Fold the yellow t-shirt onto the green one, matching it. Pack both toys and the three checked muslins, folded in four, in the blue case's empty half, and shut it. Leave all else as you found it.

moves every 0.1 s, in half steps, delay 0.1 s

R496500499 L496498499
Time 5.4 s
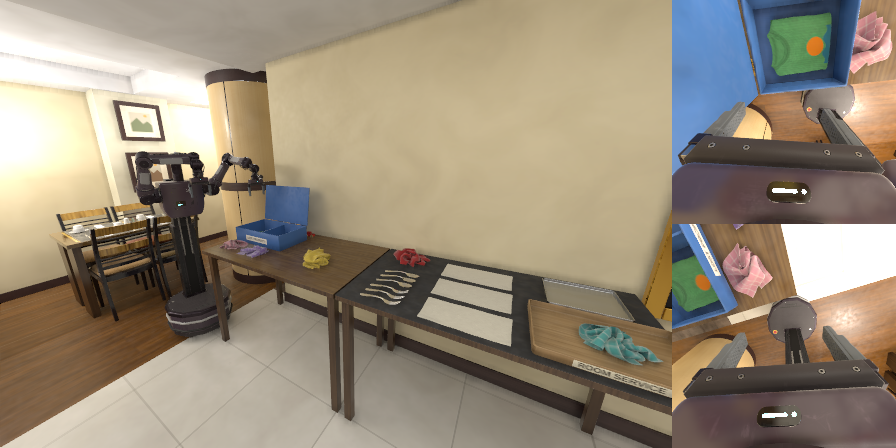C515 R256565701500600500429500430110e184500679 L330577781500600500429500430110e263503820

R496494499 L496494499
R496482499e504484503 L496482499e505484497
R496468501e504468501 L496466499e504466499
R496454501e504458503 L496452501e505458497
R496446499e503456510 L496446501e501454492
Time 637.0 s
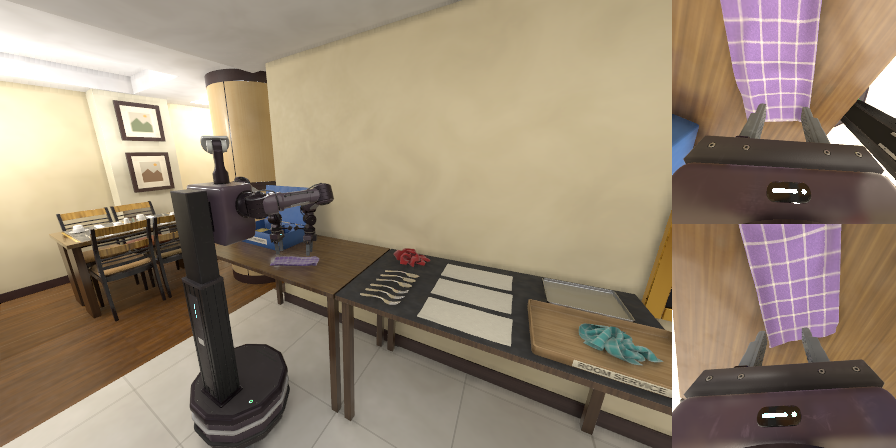C515 R452646616494600501524500597050e480546552 L406647627506600499476500403050e344542659

R482506481502534500500 L514506528500534498500
R480508483500534500500 L517506526500534498500
R478508485500534502500 L517508524498534498500e513494494
R478506485502534502500 L517506523498534498500
R478506487502534500500 L517506521500534498500
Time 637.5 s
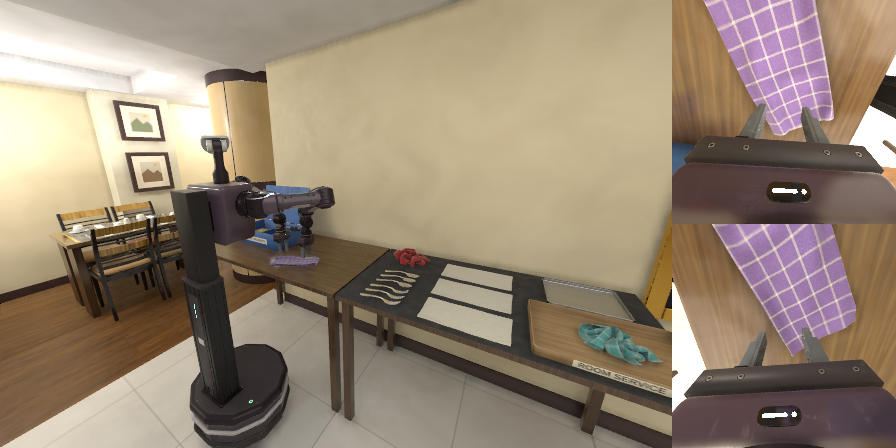C515 R446649612494600504555500584050e481549548 L411649635506600495446500416050e346541658

R475506491500534500500 L520506517500534498500
R475508493500534502500e501508504 L520506517500534498500
R476508495502534502500e499506506 L520508517500534498500
R476506497502534500500 L520508515498534498500
R474506496500534500500 L521506511498534500500
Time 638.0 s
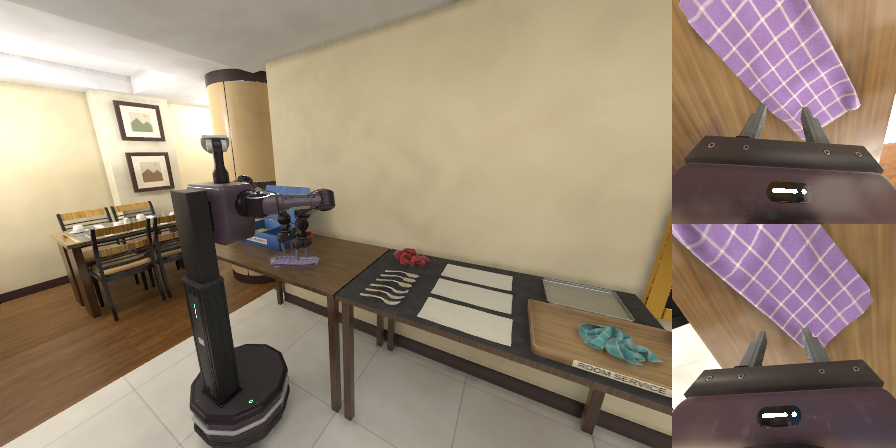C515 R440651610495600507579500561050e481552549 L417651639506600493421500439050e351541655

R476506499500534500500 L519506509500534500500
R476508501502534500500 L519506507500534498500
R475508503502534500500 L519506507498534498500
R475506507502534500500 L520508505498534500500
R475506507502534500500 L520508503498534500500e524516487
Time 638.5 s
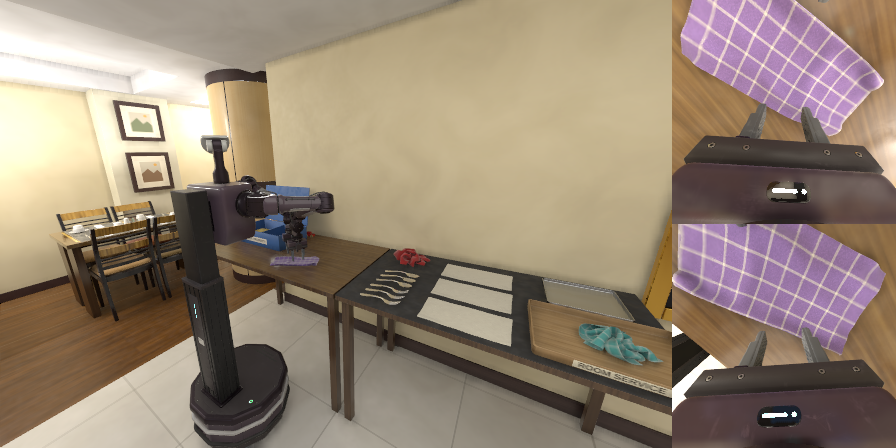C515 R434653611497599510595500531050e480556552 L424653642503599490405500468050e358541651

R477506507502534500500 L518506502500534498500e522518487
R479508509502534500500 L516506500500532498500e522518485
R480508511502532500500 L515506496498532500500e524518483
R482506514500532500500 L515506496498534500500e524518483
R482506512500532500500 L512506498500532500500e525514481
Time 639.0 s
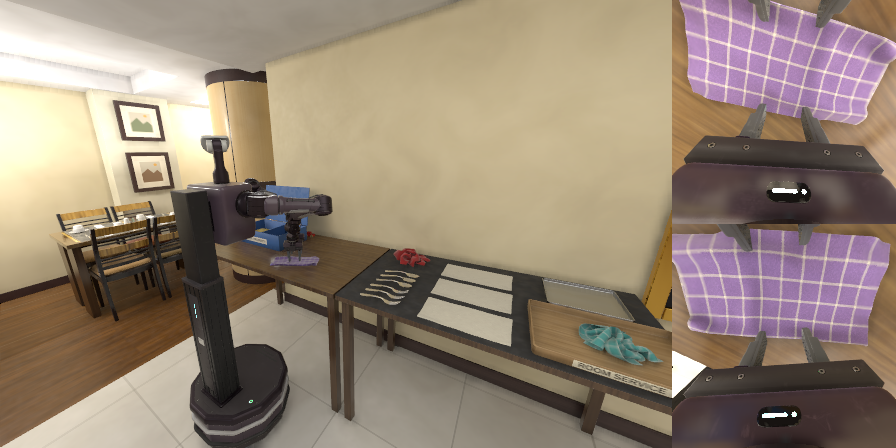C515 R429656614500599512600500499050e477560558 L429656642500599488400500501050e364546647

R487504506502520500500 L506504499500520500500e516514488
hold
R496498499500500500500 L498498498
R498498500
hold
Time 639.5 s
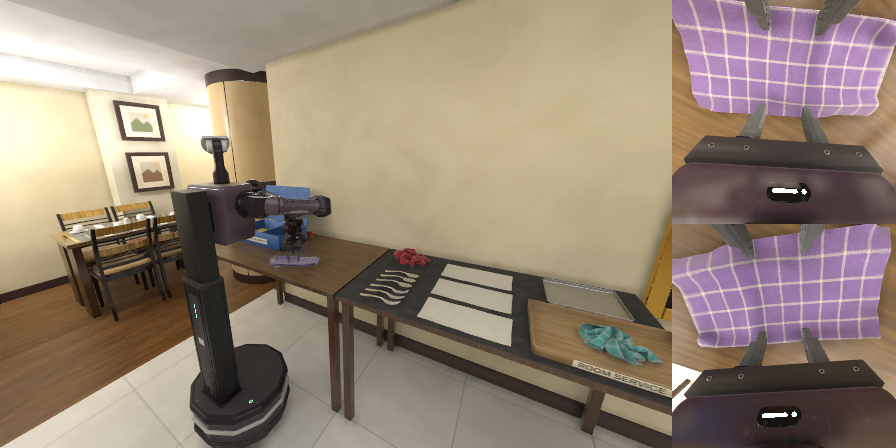C515 R428656615501599512600500490050e476561560 L430656641499599488400500510050e366547645

hold
R497518495 L497520494
R497536492 L495538489e506542497
R499532494 L495532491
R498520498 L496518497
hold
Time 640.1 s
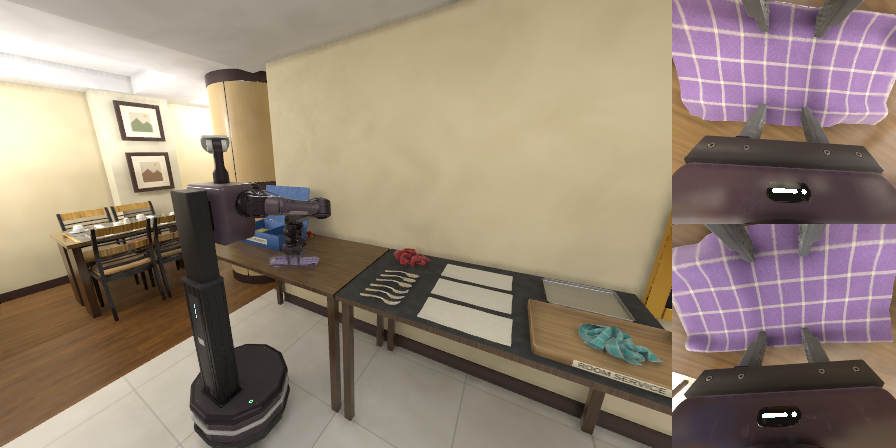C515 R428663614501599512600500490050e476564559 L430663640499599488400500510050e366553645

L496504499
L498504500
hold
R498502500500500500493 L498504500500500500494
hold
hold
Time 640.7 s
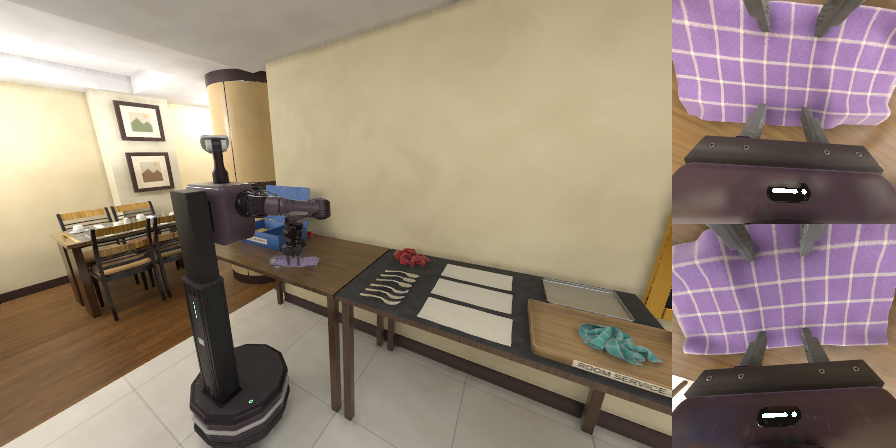C515 R427663614501599512600500491050e476564560 L430663640499599488400500509050e367553645

hold
hold
hold
R498502500500500500497 L496504499500500500497
hold
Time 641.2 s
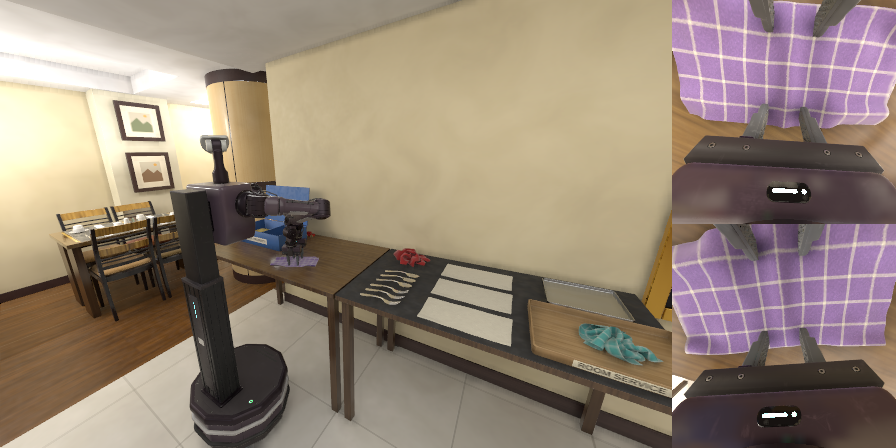C515 R427663614501599512600500491041e476564560 L430663640499599488400500510042e367553645

R498502498500500500495 L496504497498500500494
hold
L494504499500500500500
R500502498500500500497 L494504499500500500497
L496504497
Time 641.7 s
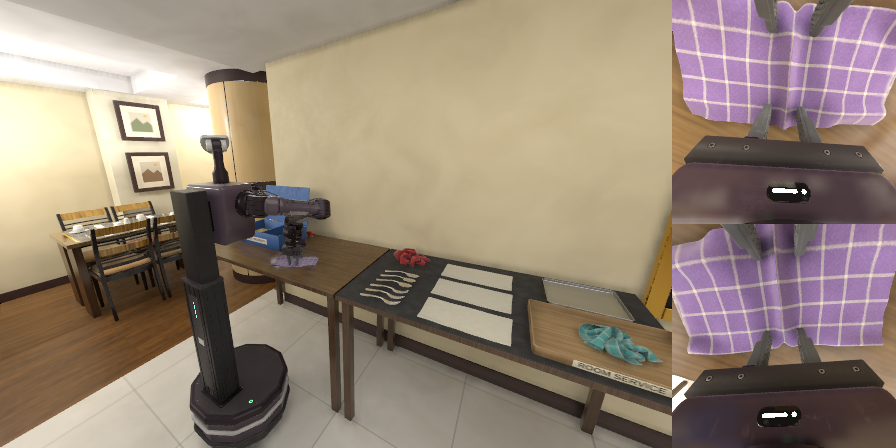C515 R427663614501599512600500491034e476564559 L430663640499599488400500509034e366553645

R498502500
hold
R498502500500500500495 L496504499500500500495
hold
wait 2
R498502498500500500496 L496504499500500500496
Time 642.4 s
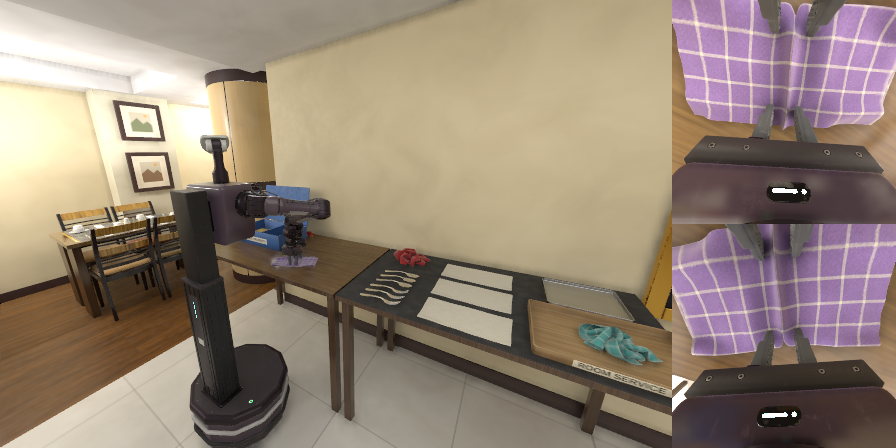C515 R427663614501599512600500491029e476564559 L430663640499599488400500509029e366553645

hold
hold
hold
R498502498500500500495 L496504497500500500495
hold
hold
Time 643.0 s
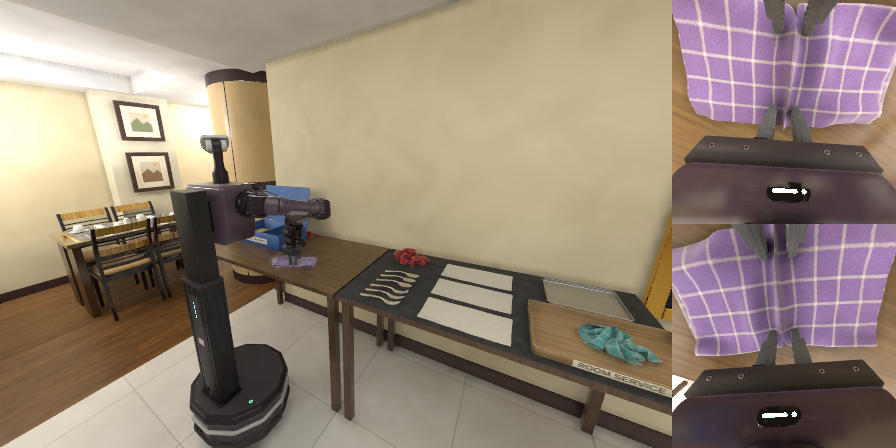C515 R427663614501599513600500491020e476564559 L430663640499599489400500509021e366553645

hold
R498502498498500500497 L498504500498500500496
hold
R498502500 L496504499
hold
R498502500500500500494 L496504499500500500495
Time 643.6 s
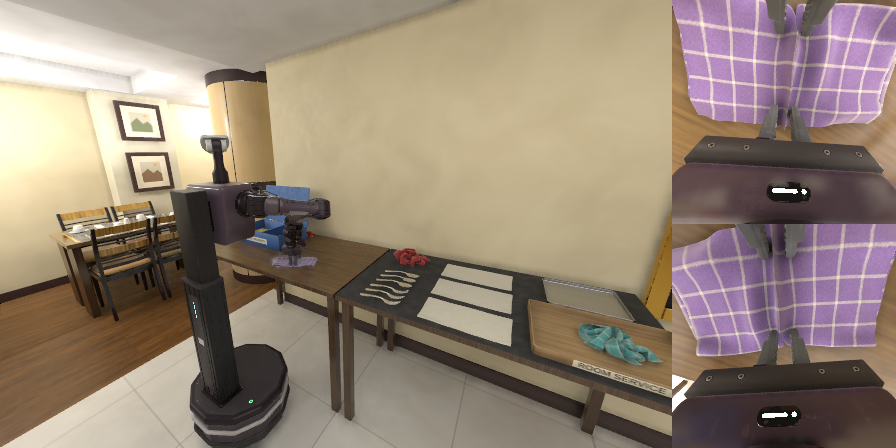C515 R427663614501599512600500491018e476564560 L430663640499599488400500509017e366553645

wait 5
R498502498500500500494 L496504499500500500494
R498502498500500500494 L496504499500500500494
R498502500500500500494 L496504499500500500494
hold
L498504498500500500495
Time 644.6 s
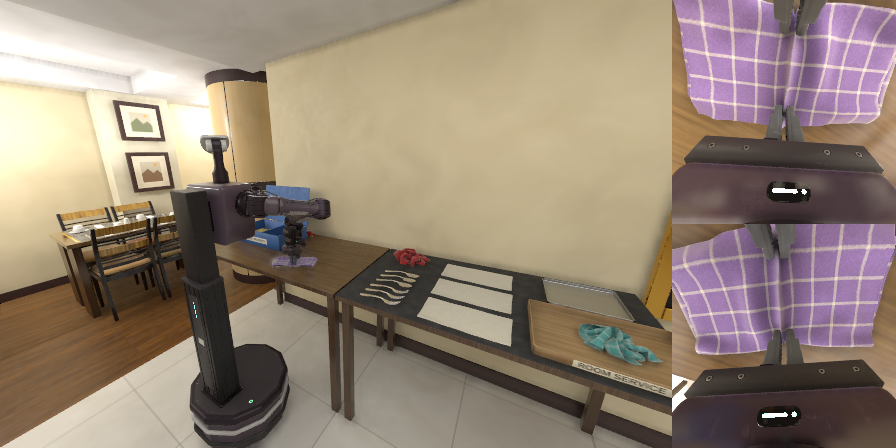C515 R428662614501599512600500491006e476564559 L430663640499599488400500509005e366553645

hold
hold
hold
hold
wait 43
R498494498 L496492499
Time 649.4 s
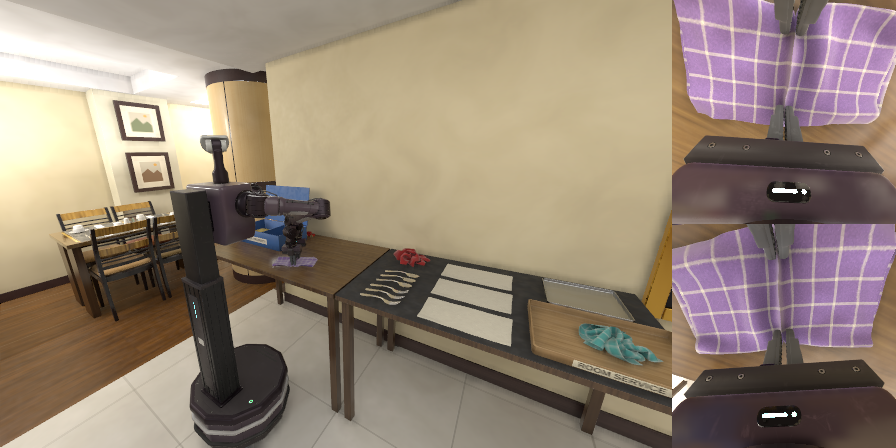C515 R428663614501599512600500491006e476564560 L430663640499599488400500509002e367553645

R498482498e499486504 L496480499
R498474500 L498474500
R496470499500500500495 L496470497
R496470497 L496470497
R498472498 L496472497
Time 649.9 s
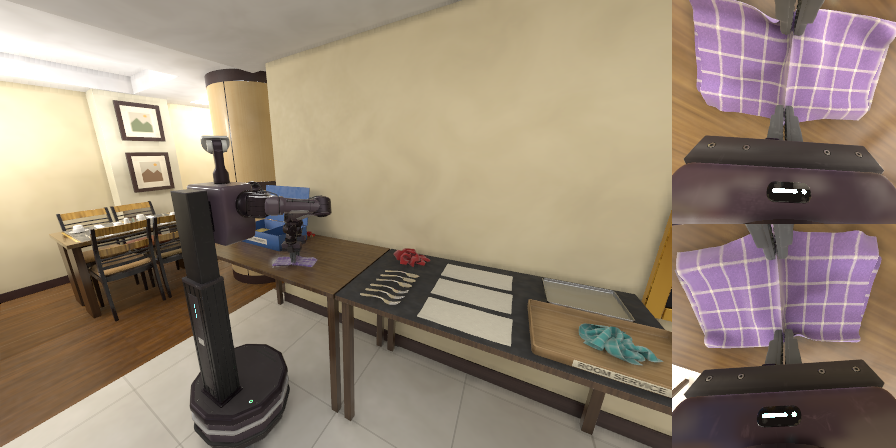C515 R427656614501599512600500491003e477560559 L430656640499599488400500509002e365549646

R498474500 L496472499
R498474500 L498474500
R498484500 L498484498
hold
hold
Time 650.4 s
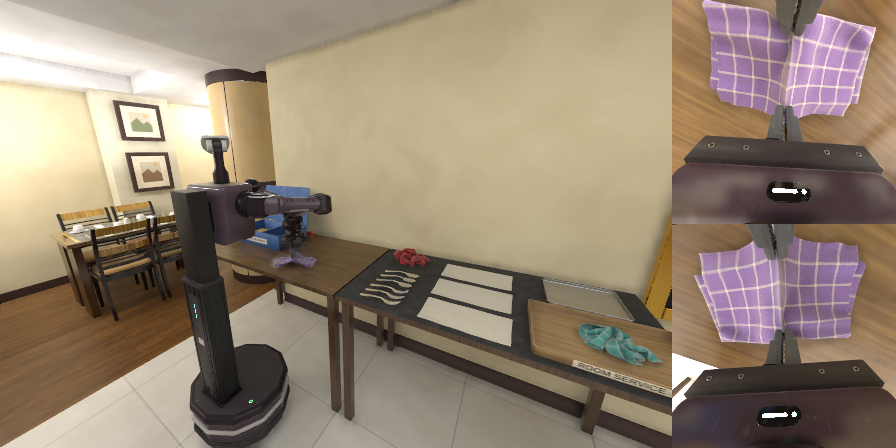C515 R428651614501599512600500491002e477558559 L430651640499599488400500509002e364546647

hold
R498514500 L496514499
R498528500 L496530499
R498534500 L498534500
R498534500 L498534500
R498534498 L496534499
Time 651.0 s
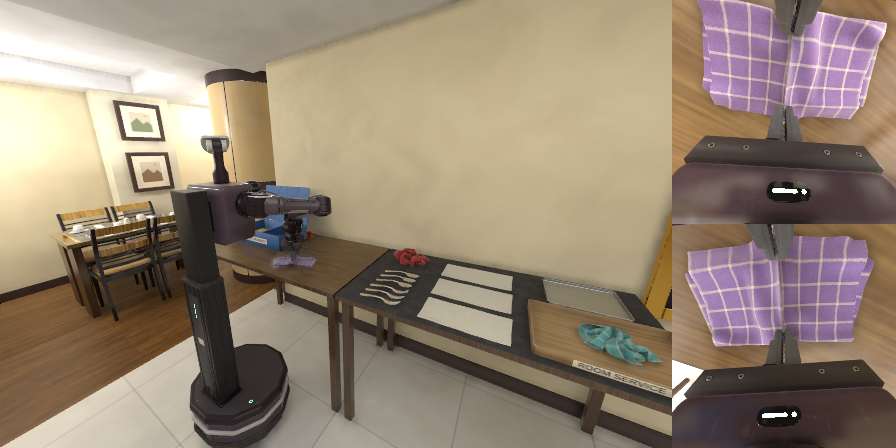C515 R428658614501599512600500491002e476562559 L430657640499599488400500509002e365551646

R496530499500500500510 L496530497500500500510
R496518499500500500508 L496520499500500500508
hold
hold
R500500500500500500497
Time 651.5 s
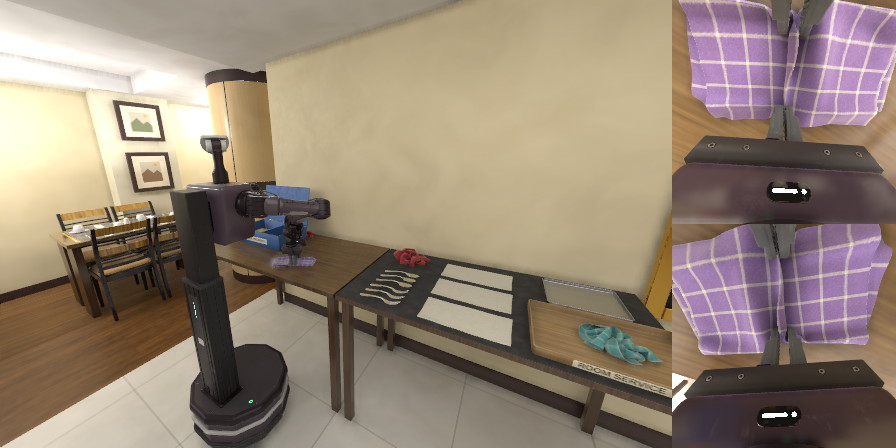C515 R427663614501599512600500491012e476564559 L430662640499599488400500509008e366553645

Re499492504 L494504499500500500497
L496504499500500500495
L498504500500500500504
hold
hold
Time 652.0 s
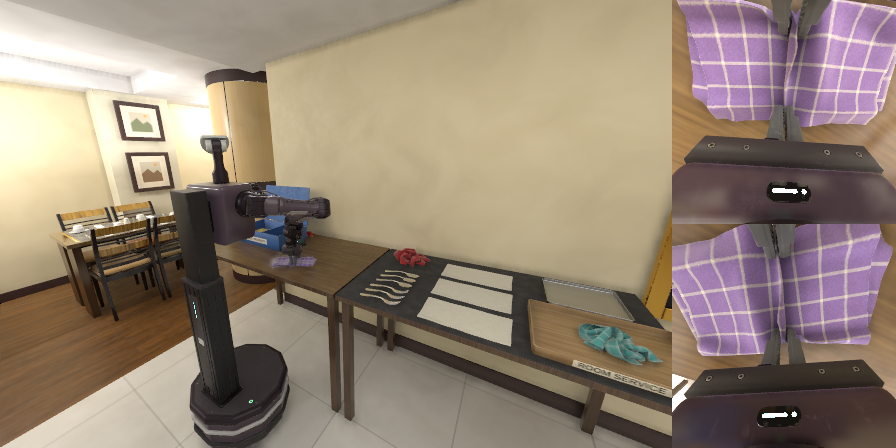C515 R427663614501599512600500491010e476563560 L430662640499599488400500509003e366553645

hold
L494504499
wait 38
R498500500500500500510 L494504499500500500510
hold
hold
hold
hold
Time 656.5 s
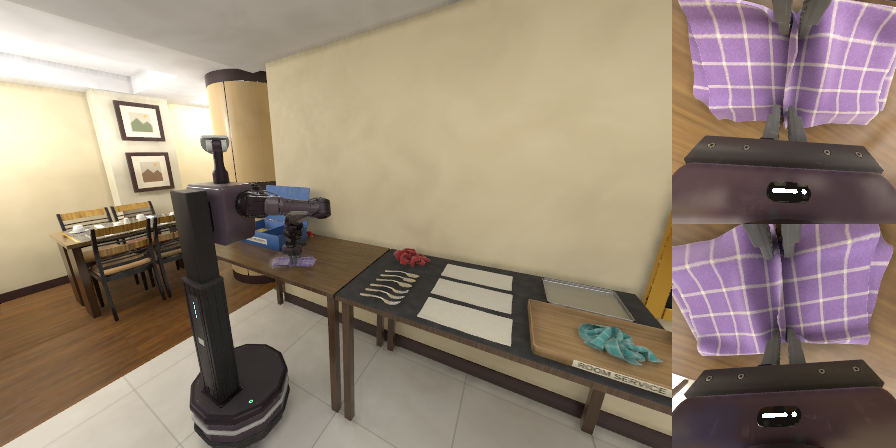C515 R428663614501599512600500491014e476563560 L430662640499599488400500509011e366553645

hold
R498500500500500498510 L494504499500500500510
hold
R498500500500502500510 L494504501500500500510
hold
